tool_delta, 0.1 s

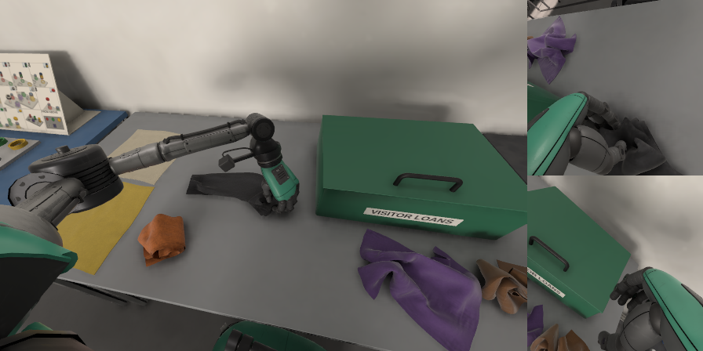R 472 196 141, 0 100 0, 11 0 99, 47, tips 15 16 124, 21 78 125, 4 78 125, -13 78 122, -27 80 109. L 3 460 316, -17 97 19, -66 -26 71, 15, tips 16 -36 122, 21 -64 124, 4 -67 124, -13 -66 122, -28 -68 109. Base. Head 19 40. Camera 479, -3 74 67, 100 5 0

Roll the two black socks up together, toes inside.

R500500500500500500501t500500500i500500500m500500500r500500500l500500500 L500502501496500500487t501490497i499507498m500505499r500504500l500504500 B500500500
